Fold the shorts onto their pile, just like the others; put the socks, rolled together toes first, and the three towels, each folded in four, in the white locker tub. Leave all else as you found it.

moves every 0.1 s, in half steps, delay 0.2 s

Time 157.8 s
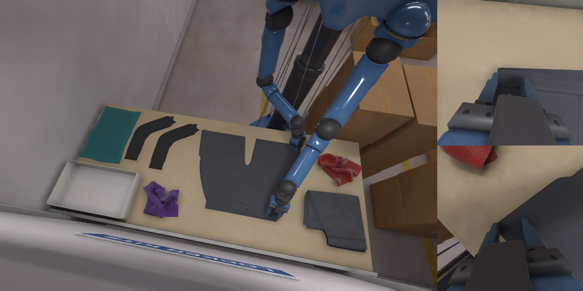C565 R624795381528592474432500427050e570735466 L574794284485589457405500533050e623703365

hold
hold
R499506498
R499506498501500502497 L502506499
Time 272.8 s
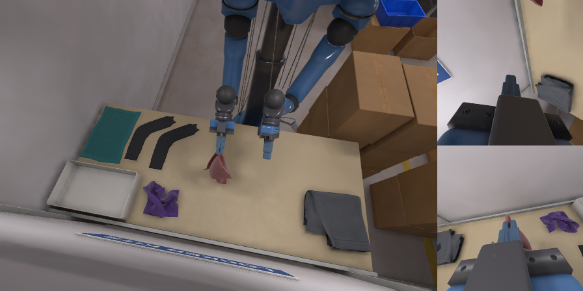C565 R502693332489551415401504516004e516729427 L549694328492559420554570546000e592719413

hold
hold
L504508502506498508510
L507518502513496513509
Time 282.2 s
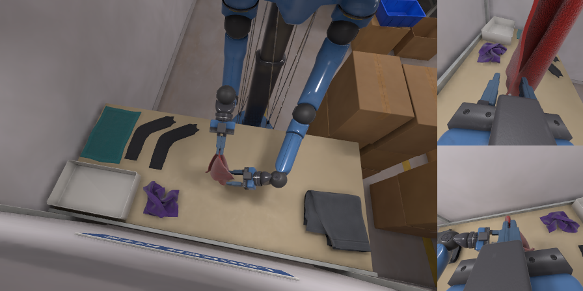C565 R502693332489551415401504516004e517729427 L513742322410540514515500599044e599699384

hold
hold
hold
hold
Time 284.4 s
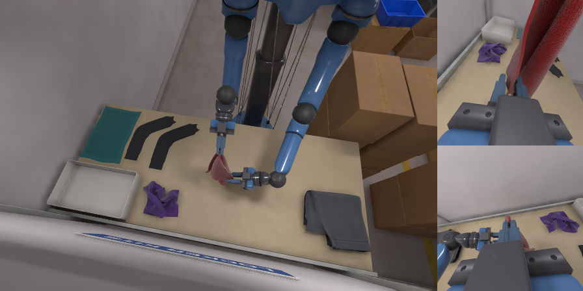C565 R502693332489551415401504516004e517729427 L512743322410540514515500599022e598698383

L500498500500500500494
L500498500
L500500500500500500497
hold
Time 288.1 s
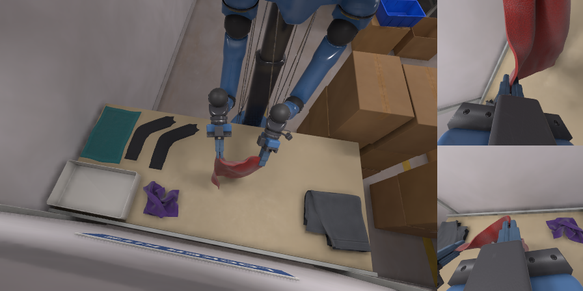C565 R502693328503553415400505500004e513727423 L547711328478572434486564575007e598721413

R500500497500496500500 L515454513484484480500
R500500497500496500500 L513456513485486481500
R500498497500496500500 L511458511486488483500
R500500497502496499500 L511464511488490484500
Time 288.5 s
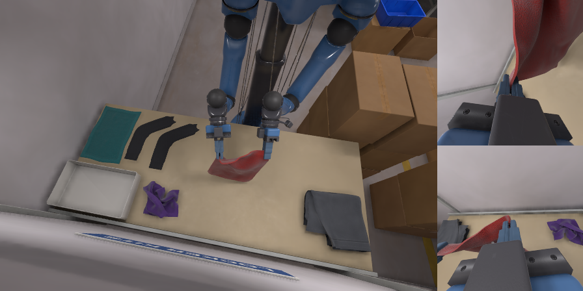C565 R502693327505553415400504497004e512726422 L551699332500564423489577563007e591719415

L506478508493494491500
hold
R501498502
L500500500
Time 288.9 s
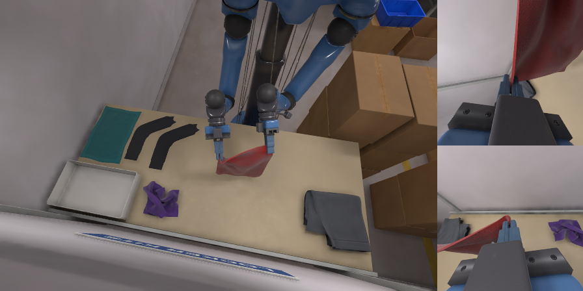C565 R502693327507553416400505495004e511726422 L553693334510558419493582557007e589718416

hold
hold
hold
R498500501
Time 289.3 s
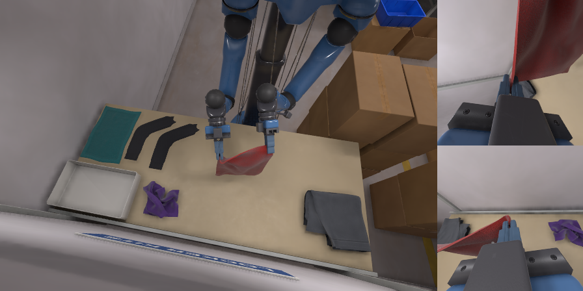C565 R502693327507553416400505495004e511726422 L553693334510558419493582557007e588718416

hold
hold
R501498502
hold
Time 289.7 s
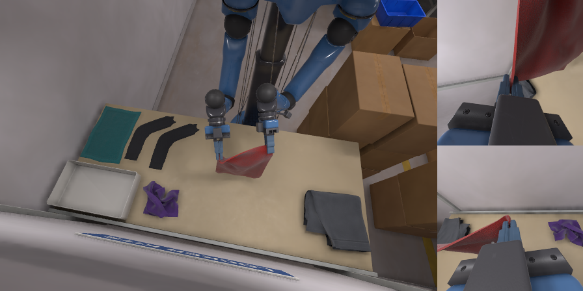C565 R502693327507553416400505495004e511726422 L553693334510558419493582557007e588718416

hold
hold
hold
hold
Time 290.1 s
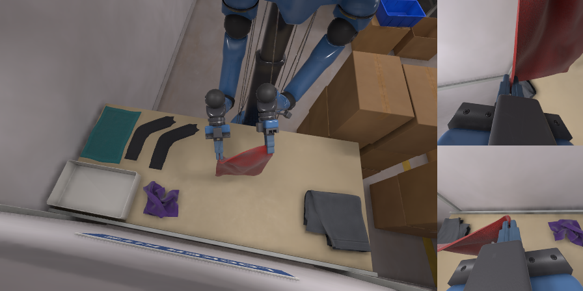C565 R502693327507553416400505495004e511726422 L553693334510558419493582557007e588718416

hold
hold
hold
hold
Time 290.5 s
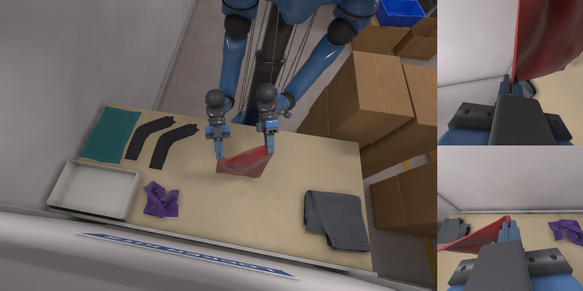C565 R502693327507553416400505495004e511726422 L553693334510558419493582557007e588718416

hold
hold
hold
hold
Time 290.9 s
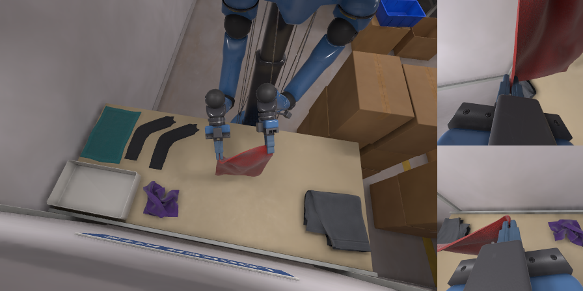C565 R502693327507553416400505495004e511726422 L553693334510558419493582557007e588718416

hold
hold
hold
hold
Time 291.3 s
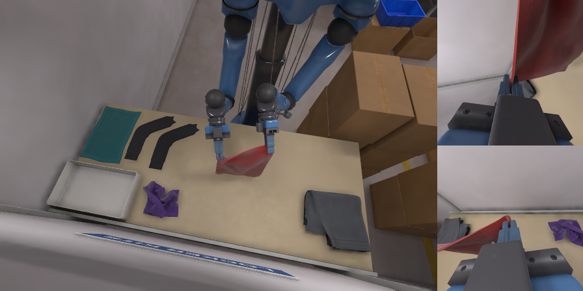C565 R502693327507553416400505495004e511726422 L553693334510558419493582557007e588718416

hold
hold
hold
hold
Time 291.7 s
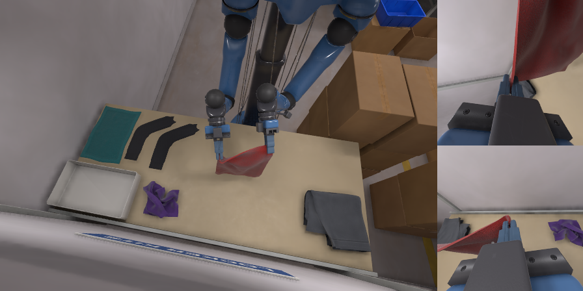C565 R502693327507553416400505495004e511726422 L553693334510558419493582557007e588718416

hold
hold
B499497501
B498489503
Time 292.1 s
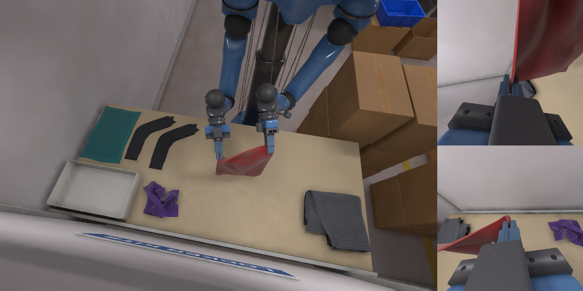C565 R502693327507553416400505495004e511726422 L553693334510558419493582557007e588718416

B496478507
B494469510
B492462512
B492458513
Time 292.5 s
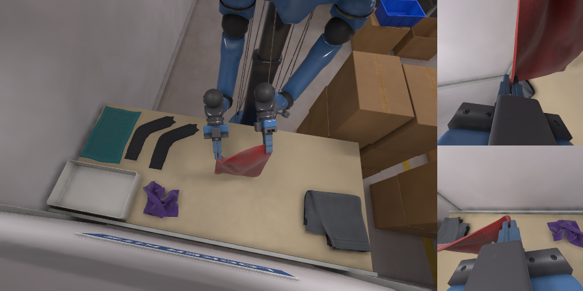C565 R500693327508553416400504493004e507726422 L550693335511558419491582557007e584718417

B492457514
B492459513
B493463512
B495470510
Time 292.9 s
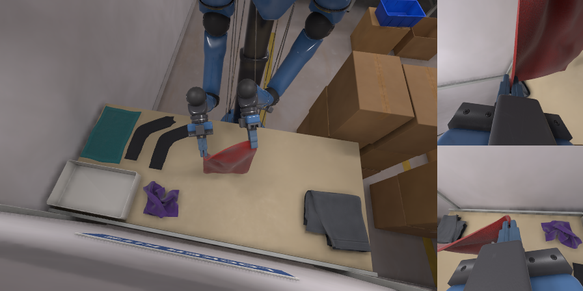C565 R484693331512553416401505489004e488726425 L534693340515558420490582557007e565718424

B496479508
B498489504
hold
hold
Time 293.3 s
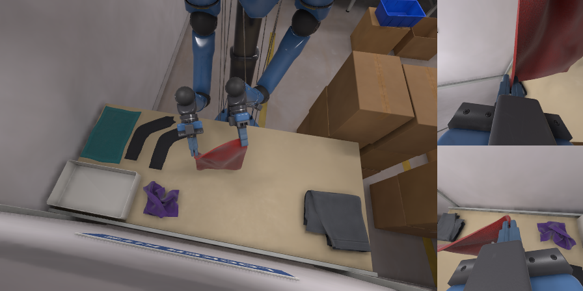C565 R477693331514553417401505486004e480726426 L527693342517558420488582556007e557718426

hold
hold
hold
hold
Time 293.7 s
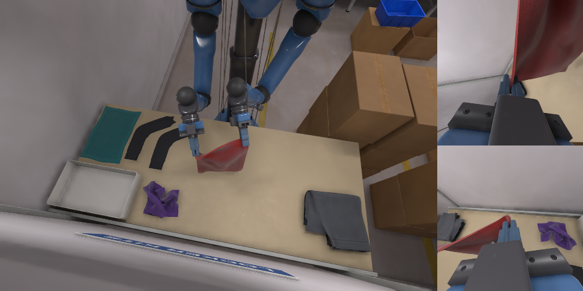C565 R479693331514553417401505487004e479726426 L529693341517558420488582557007e557718426

B500500500
hold
hold
hold
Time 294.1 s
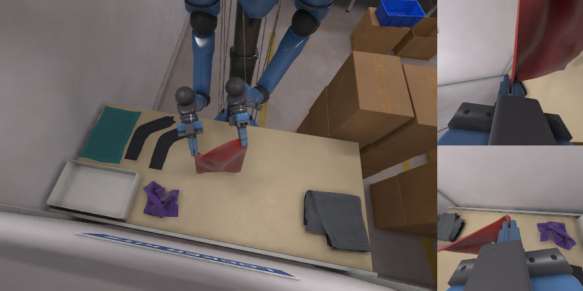C565 R478693331514553416401505487004e479726426 L528693342517558420488582556007e557718426

hold
hold
hold
hold
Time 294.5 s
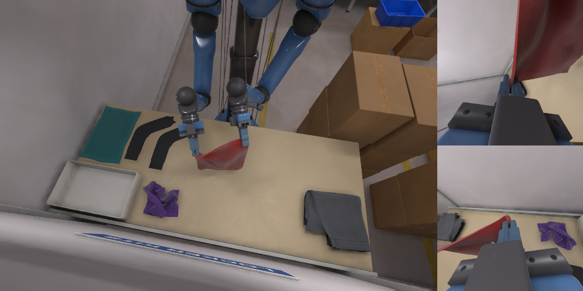C565 R479693331514553417401505486004e479726426 L529693342517558420488582556007e557718426

hold
hold
hold
R512500480 L512500480
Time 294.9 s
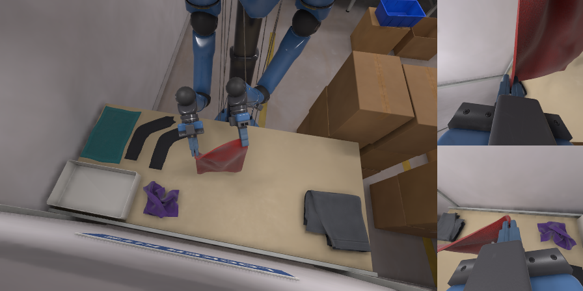C565 R478693331514553417401505486004e479726426 L528693342517558420488582556007e557718426

R524500459 L524500459
R530500451 L530500451
R531502453 L531502453
R530502457501500502500 L530504457503500500500
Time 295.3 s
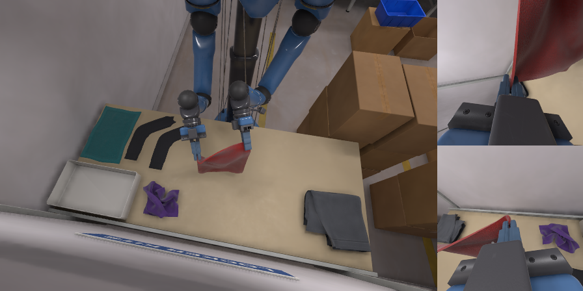C565 R482693325514553417401505486004e480725423 L532693336517558420488582556007e558717424

R528502461 L528502461
R526502465500498500500 L526502465
R524504469502498499500 L524504469
R521506471 L521506471500500500500
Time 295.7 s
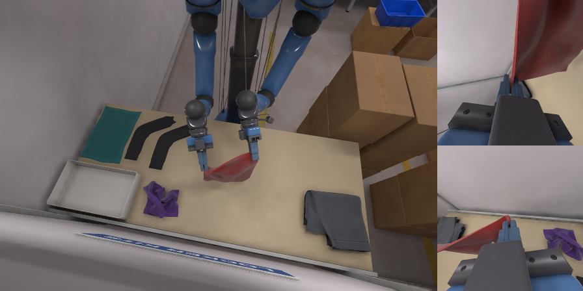C565 R488694315514554417401505487004e483722417 L538694326517559421488581558007e561716418

R519508475 L519508475
R515508480501500502500 L515510480
R513510487 L515510486501500502500
R509512493 L509510493
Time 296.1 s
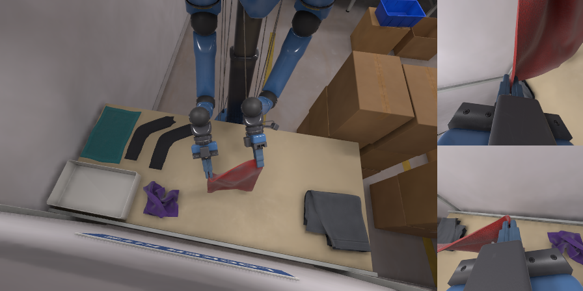C565 R493695309514555418401505486004e485720414 L543696320517559421488581558007e564715416

R504516499503498500500 L504514499503500500500
R497528510506498501500 L497526510506500501500
R495540519507500502500 L495538519506500501500
R494546528508500501500 L494546528506500501500
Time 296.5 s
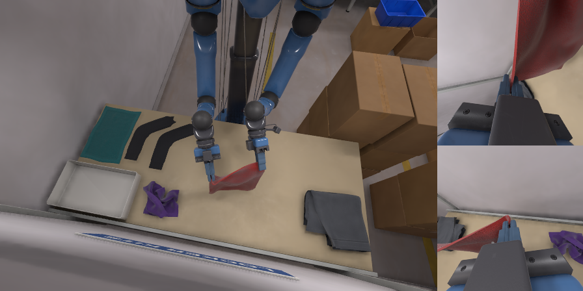C565 R494699307514557419401505486004e487719414 L544699318517561423487579560007e565715415

R495546532508500501500 L495548532508498501500
R493542533508500501500 L493544533510500503500
R493540533510500503500 L493538533510500503500
R493536536510500503500 L493536536510500503500
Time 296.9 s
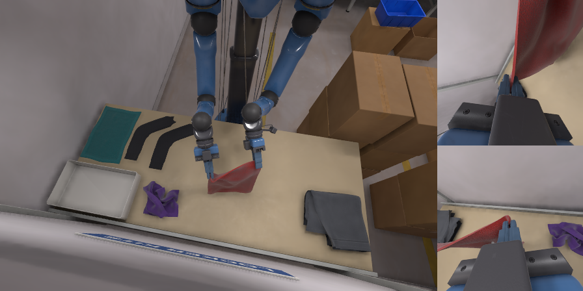C565 R493709313513562422401504486004e486723420 L543709324516566426486575564007e567719420

R492534539510500503500 L492534539510500503500
R491534540510498503500 L492532542510500503500
R490532543510498503500 L490532543508500501500
R490530546510500503500 L489532544508500501500
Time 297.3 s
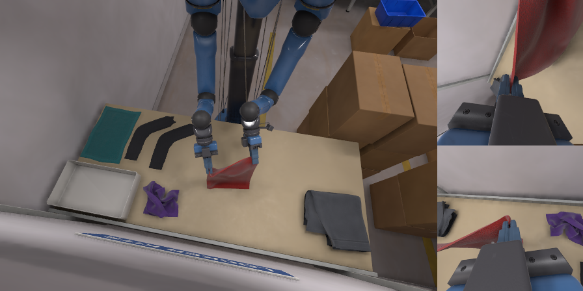C565 R491718322512567427401504487004e486727426 L541717332515571431485570569007e569723425

R490530546508500501500 L490530546510500503500
R490530546508500501500 L490528546510500503500
R490530546510500503500 L490530546511500501500
R490530546510500503500 L490530546511500501500
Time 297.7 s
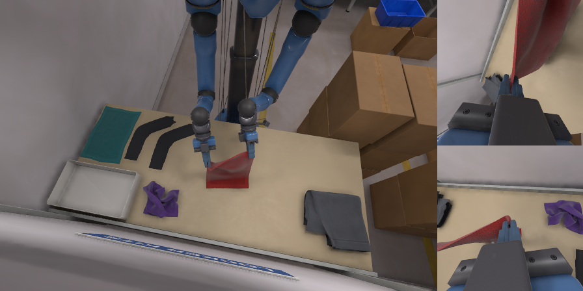C565 R489725333511573433401503487004e485731436 L539725344514576437484565574007e571726432

R490530546510500503500 L490530546510500503500
R490530546510500503500 L492530545510500503500
R490530543510500503500 L492528542510500503500
R491530540508500501500 L491530540508500501500
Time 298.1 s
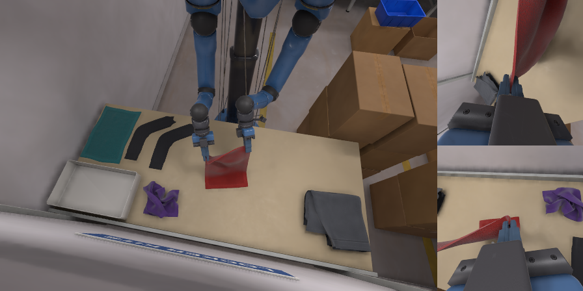C565 R487731342510577437401503487004e485732442 L537731353513580442483559579007e572728437

R491530537507498502500 L491532540508500501500
R491530537507498502500 L492532539510500503500
R493530536506500501500 L493528536510500503500
R493528536506500501500 L493528536508500501500
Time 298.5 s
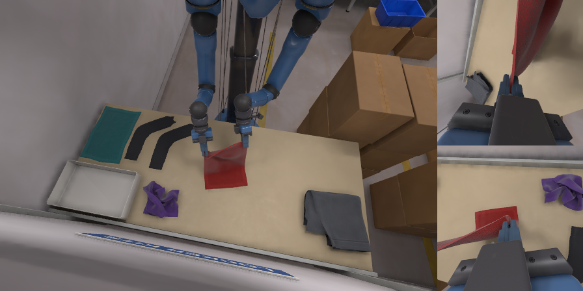C565 R485738351509581442401502487004e486734451 L535738362512584447483554582007e574730442

R493528536504500502500 L493528536507500502500
R493528533504500502500 L491528535507500502500
R493526533504500502500 L493528533508500501500
R492526532506500501500 L495526532508500501500
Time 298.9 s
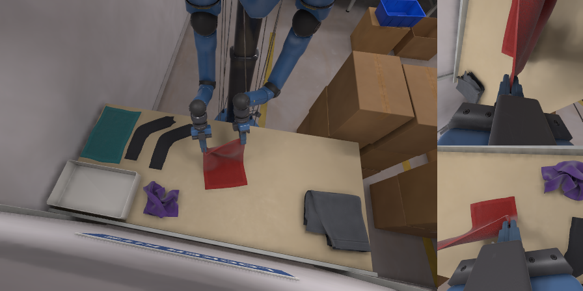C565 R483745359509583445401502487004e486735459 L533745370510587452482549585007e577732446

R493526531506500501500 L493526531507500502500
R495524529504500502500 L492524529507500502500
R494522528504500502500 L494524528508500501500
R494522528504500502500 L494522528507500502500
